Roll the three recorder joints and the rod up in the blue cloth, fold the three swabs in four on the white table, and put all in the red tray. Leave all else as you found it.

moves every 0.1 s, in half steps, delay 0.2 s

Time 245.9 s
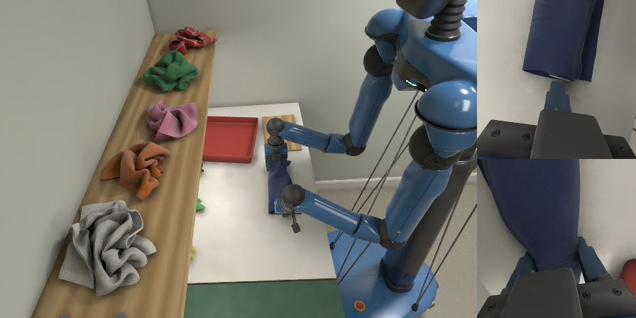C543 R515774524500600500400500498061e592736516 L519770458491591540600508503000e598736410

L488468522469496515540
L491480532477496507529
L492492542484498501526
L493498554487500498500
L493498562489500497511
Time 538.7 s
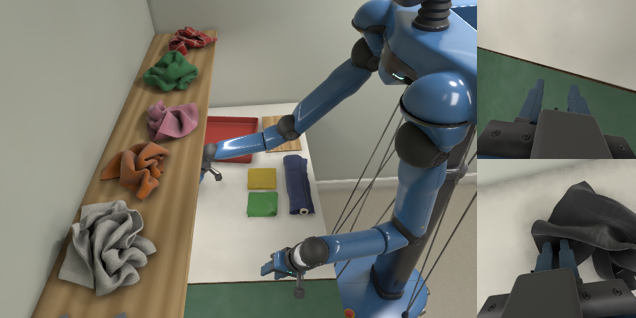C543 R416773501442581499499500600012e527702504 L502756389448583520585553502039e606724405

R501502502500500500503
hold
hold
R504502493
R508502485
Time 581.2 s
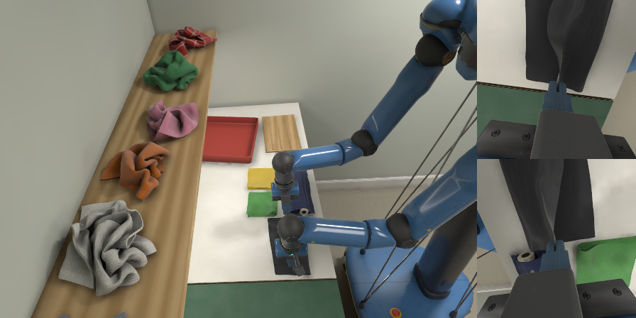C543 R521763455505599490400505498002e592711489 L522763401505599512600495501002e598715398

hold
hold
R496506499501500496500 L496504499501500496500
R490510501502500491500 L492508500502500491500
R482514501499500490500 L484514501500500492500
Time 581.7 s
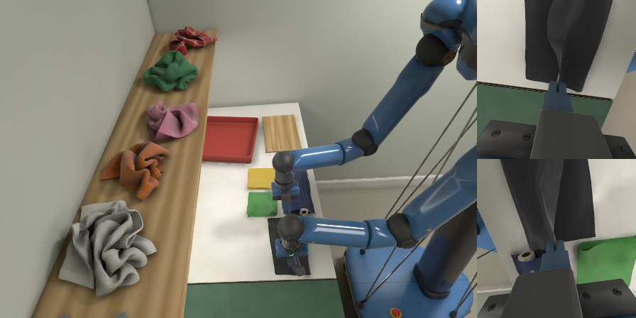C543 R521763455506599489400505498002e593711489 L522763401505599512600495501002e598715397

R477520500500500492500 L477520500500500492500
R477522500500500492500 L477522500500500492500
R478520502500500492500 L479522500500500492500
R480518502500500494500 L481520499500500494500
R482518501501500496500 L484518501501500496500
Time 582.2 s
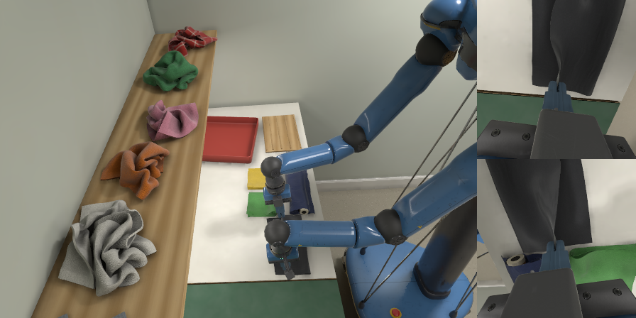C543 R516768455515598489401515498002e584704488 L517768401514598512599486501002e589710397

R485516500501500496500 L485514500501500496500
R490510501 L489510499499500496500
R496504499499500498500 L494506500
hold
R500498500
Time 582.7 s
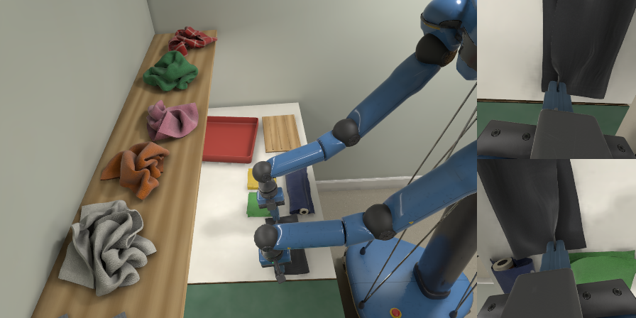C543 R512773455519598490402519498002e574695486 L513773401519597512598481501002e581703397

L502498499
hold
hold
R500500500500500500511 L500500500500500500511
hold
hold
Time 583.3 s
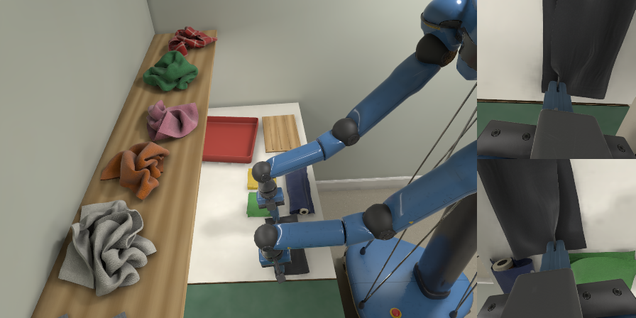C543 R511772455519598490402519498002e574695486 L513772401518598512598481501002e581703397

hold
hold
hold
hold
hold
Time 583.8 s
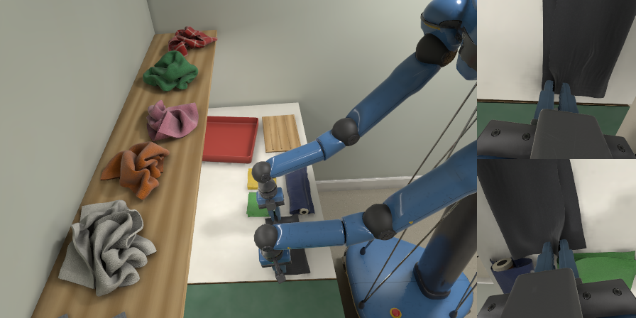C543 R511772455519598490402519498013e574695486 L513772401518598512598481501013e581703397

hold
R496498499501500504500 L496498499501500504500
R491498498500500508500 L490498501500500506500
R487498500498500509500 L485500500500500508500
R481498499499500511500 L481498499501500510500
R475496499501500512500 L477494499499500511500
R473494500500500513500 L475492499500500513500
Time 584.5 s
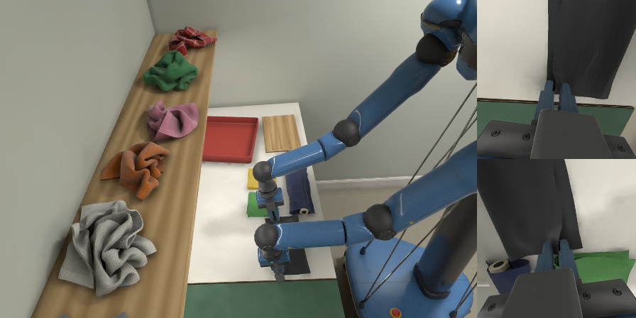C543 R510772455515598489401515498013e575696486 L510772401514598512599485501013e581704397

R475490499500500513500 L475490501500500515500
R481486499500500513505 L481488499500500513505
R489480499500500513500 L490482501500500513500
R500476500499500511509 L500476500500500513509
R504470501499500511500 L504470501501500510500
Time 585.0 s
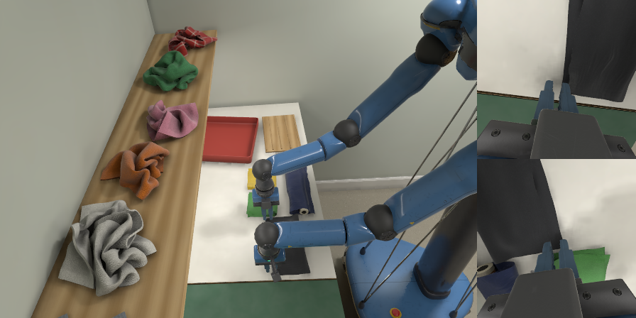C543 R503770455503599489400503498013e576697486 L504770401503599512600497501013e582704397

R506466500501500510513 L504466501500500508511
R506466500501500510500 L506466500499500511500
R504470501501500510504 L504470501499500511505
R504476501499500511500 L504476501500500508500
R502484499498500509500 L502482499500500508500
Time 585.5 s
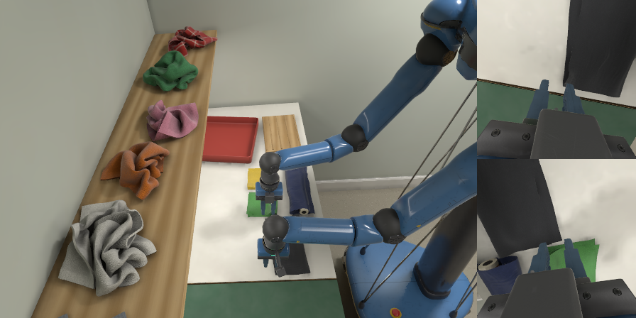C543 R504762455493599489400493498026e583704488 L505762401492599512600508501025e589710397

R502492499 L502492499500500506500
R500496500501500502500
R500500500
hold
L501500502500500500507
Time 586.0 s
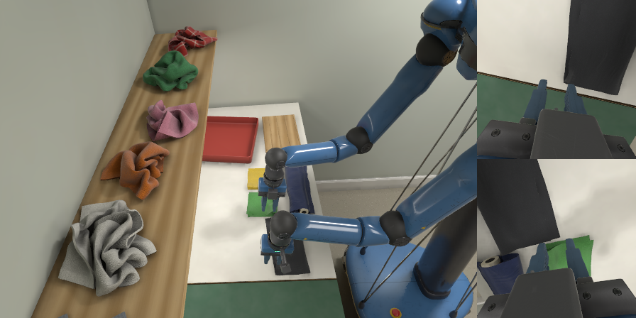C543 R504758455486598489401486498030e587707488 L505758401486598512599514501030e593712397

R508498500498500507500 L504500507499500496500
R518496499496500514500 L509502516496500495515
R533492499496500516500 L515504529494498493500
R545488497496498516500 L522506539494498493522
R555488496496498514500 L524508547494500493500
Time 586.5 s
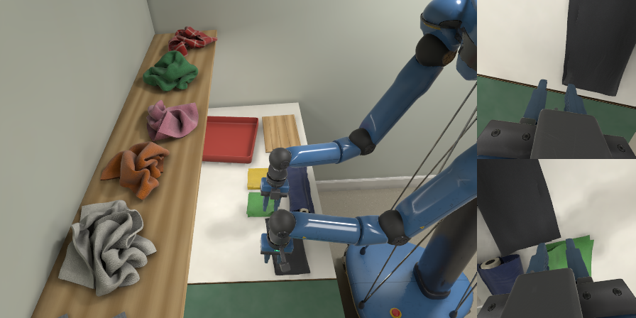C543 R506758455481597488402481499030e591711490 L506759403488599511599512501030e592712398

R562488496496500514500 L527510550494500493508
R565488495496500516500 L528512554496500493500
R567490495496498516500 L528514552496500493507
R565492495496498514500 L524516547494500495500
R561494495498500513503 L522518539494500495500
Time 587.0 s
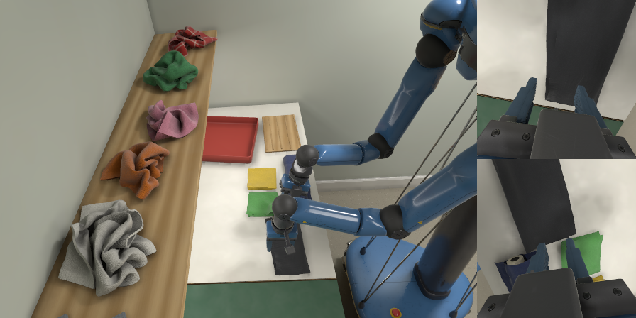C543 R521754454467593484406467499030e611720495 L513761416494600505600505501061e595713404

R557500494498500515500 L520526532496500495500
R556506492498498515500 L519534528499500496500
R558510491498498515500 L515536523499500498500
R562514490498498515500 L510534514499500498500
R564518490498500515500 L504528507499500498500
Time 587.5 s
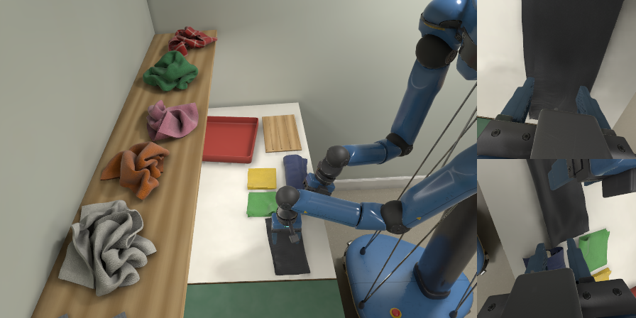C543 R538754452454587482412453499033e631725502 L519768426499600501600501501068e597714409

R561520488499500517504 L501520504
R557520489499498517500 L500512500
R555522490498498515500 L500508500
R547520490496498516500 L500506500
R539516493496498516503
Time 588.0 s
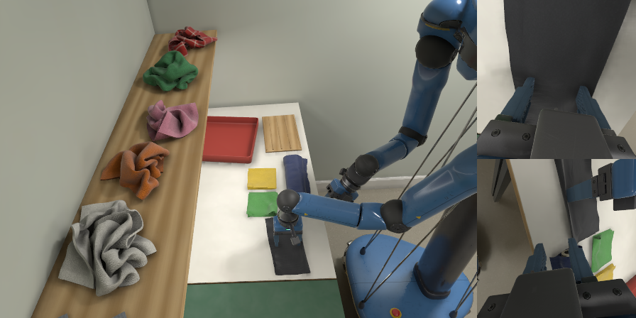C543 R555758449441579480420440498037e647725515 L520775428500600500600500501068e598714410

R528512496498500515500
R516508497500500513500
R507504496500500508500
hold
hold
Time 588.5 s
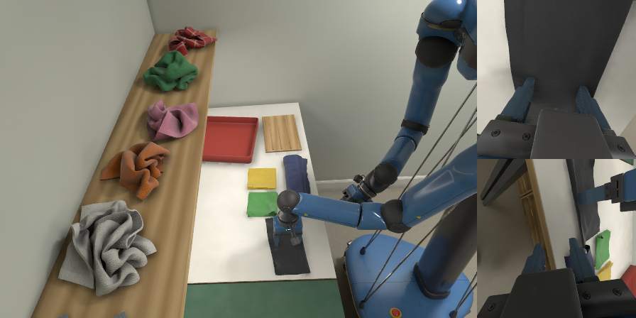C543 R565762447430568479430428499040e651723526 L520775428500600500600500501067e598714410

hold
hold
hold
R499498502
hold
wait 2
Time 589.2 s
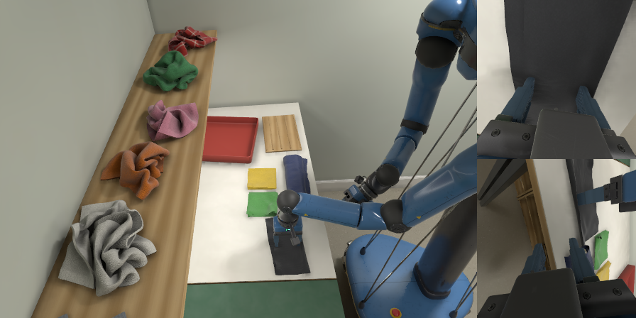C543 R565762447430568479431428499040e651723526 L520775428500600500600500501067e598714410

L501504498500490500500
L500504494500482500500
L502504491500480500500
L503504489500478500500
L503504491499478498500
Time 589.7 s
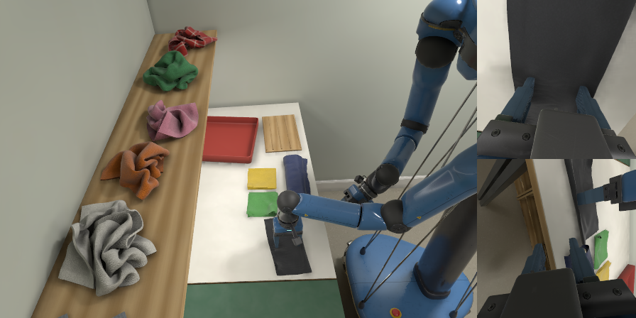C543 R565762447430568479431428499040e651723526 L520775428500600500600500510067e598714409

L502504493499478498500
L503504495500474500500
L503504497500470500500
L504504499500468500500
L504504499500468500500
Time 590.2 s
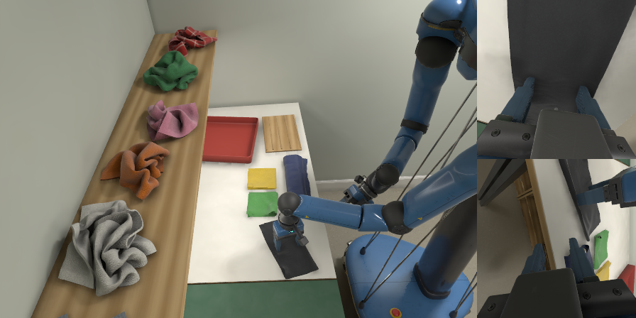C543 R565762447430568479431428499040e651723526 L520775426500600500595500532067e598715409

L506504500499468498500
L506504500499468498500
L506504500500468500500
L508504500500470500500
L508504500500470500500
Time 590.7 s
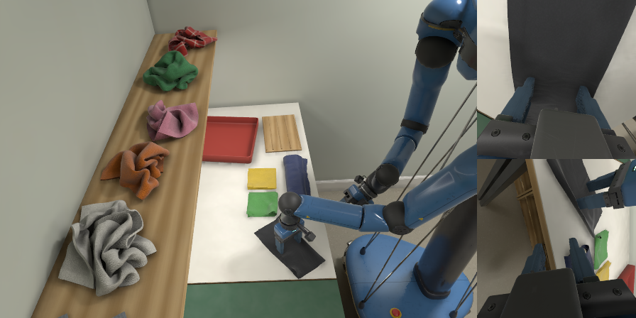C543 R565762447430568479431428499040e651723526 L521775426500600500581500558067e599715409

L506504500500468500500
L506504500500466500500
L507504502499466498500
L509504503499468498500
L510504505500468500500
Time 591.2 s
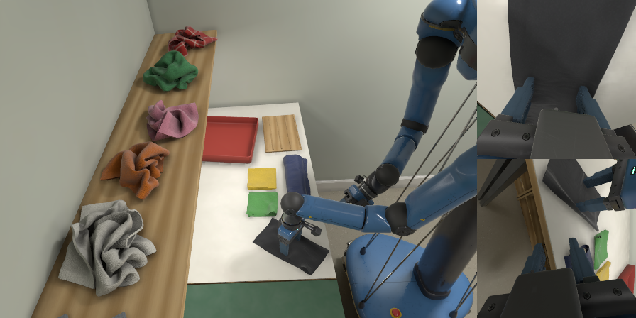C543 R565762447430568479431428499040e651723526 L523775426500600500560500580067e601716408

L511502507500466500500
L511504507500466500500
L511504507500468500500
L509502508502468499500
L507504508502466499500
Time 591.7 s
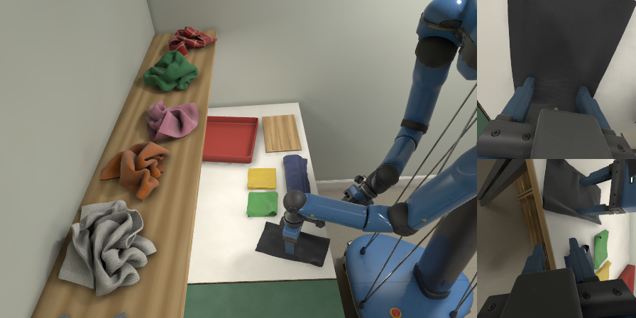C543 R565762447430568479431428499040e651723526 L525775428500600500533500594067e603717409

L506504507499466498500
L507504504499468498500
L505504503500470500500
L502502501500480500500
hold
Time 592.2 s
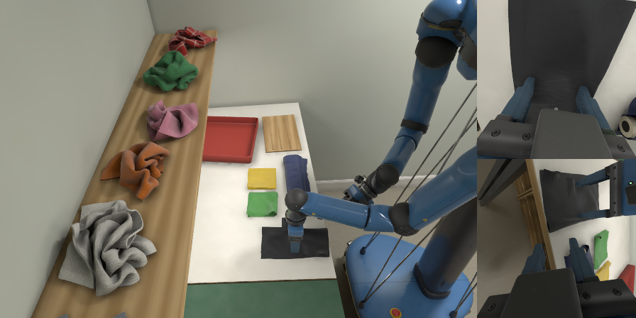C543 R565762447430568479431428499040e651723526 L527775429500600500503500600067e604717409

hold
hold
L508504498500502500500
L515504495500506500500
L524502495500506500500
L527502494500506500500
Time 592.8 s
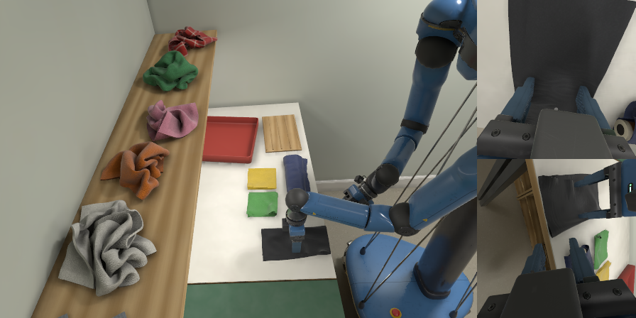C543 R565762447430568479431428499040e651723526 L527775429500600500497500600067e604718409

L526504495500506500500
L521502494501506498500
hold
L504504499500502500500
hold
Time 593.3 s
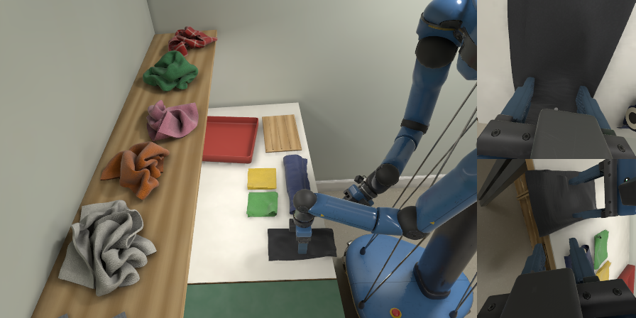C543 R565762447430568479431428499040e651723526 L533775428500600500503500600067e610720407

hold
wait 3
L502496499
L502488499
L500478500
L500472500500502500497
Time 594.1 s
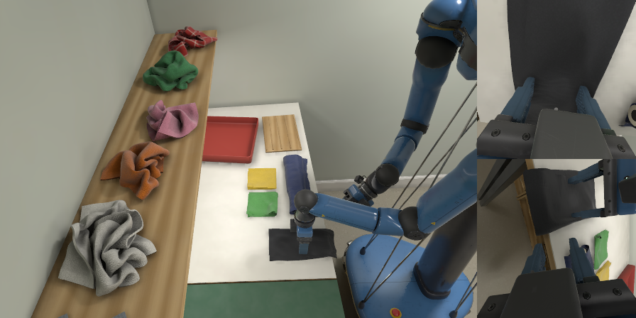C543 R565762447430568479431428499040e651723526 L534775428500600500504500600068e611720407

L501474498495514506500
L505478496490526509495
L508480493489532512500
L513478488487532512500
L516478485487532512500
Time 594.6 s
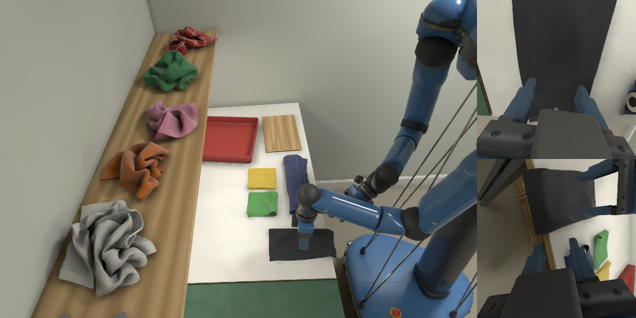C543 R565762447430568479431428499040e651723526 L534769427496600497514504599063e613721407

L518480484489532512495
L522480481489532514500
L523480481487532514500
L524484482487532512500
L525484484489532512495
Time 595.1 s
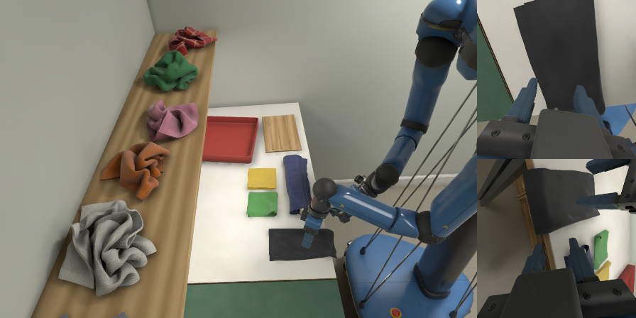C543 R565762447430568479431428499040e651723526 L539762422480597489545520587058e626724404

R500500500 L525486484489532512500
L525490486489532512497
L524494491489532512500
L524496495489530514500
L522500498492528515500
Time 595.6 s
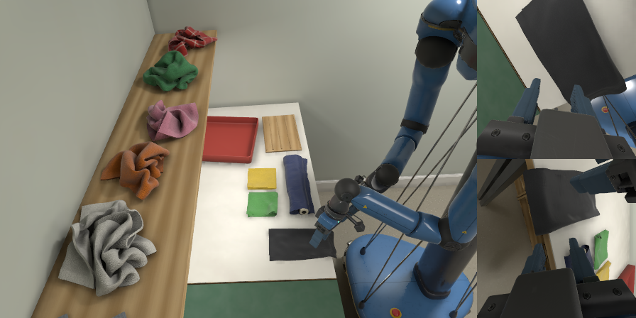C543 R565762447430568479431428499040e651723526 L545759419466593487564533569050e638725400

L525502499494526516500
L527506500497526518500
L528510502497526518496
L530512502497526518500
L530512502497526518495
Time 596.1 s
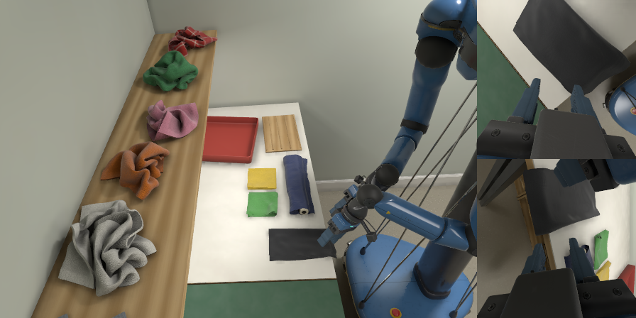C543 R565762447430568479431428499040e651723526 L553759418448585493575549545050e658723392

R501502496498498501500 L530512502497526518500
R502504491 L530514502496526516500
R502506487499498502500 L528514502496526516500
R503508480 L526514503497526518497
R504510478499498502500 L521512502497526518500
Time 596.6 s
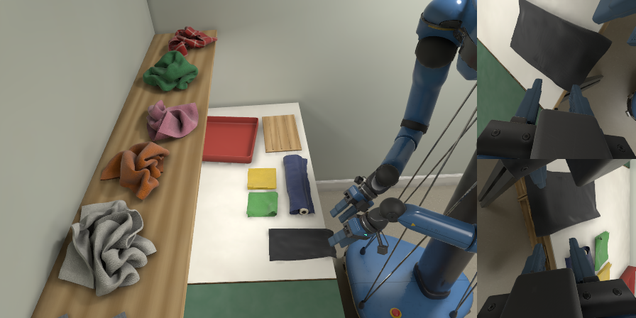C543 R565763446430567477431428499040e651723525 L561763419435576505574563524045e675717385

R504508478497498503500 L519510501499526517500
R503506482 L513506502499526517500
R503504489499498502500 L509504502496524516500
R501502496 L504500499497514511500
hold
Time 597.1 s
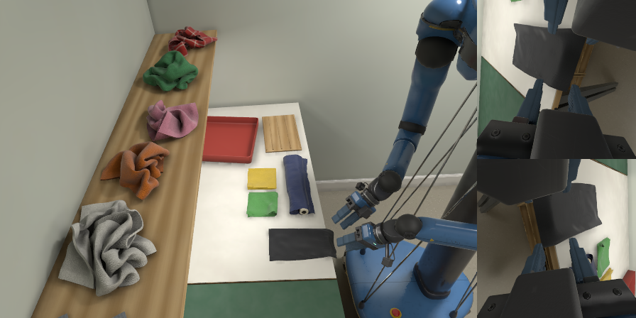C543 R566765441428565475433426499040e648723524 L566765419427566519568573506042e685713387

hold
hold
R500506500500500500507 L498506501500500500505
R498512499500500500514 L496512501499500502512
R494520500 L494520500
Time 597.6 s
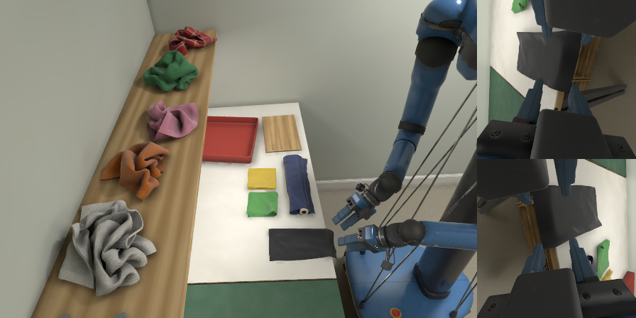C543 R566765440428565475433425499040e648723524 L567766419425562523564577501042e687712390

R492528500501500502520 L493526498499498502518
R489530499 L491528498
R489528499 L491528498499498502500
R489526499 L491528498
R491526498 L490526501
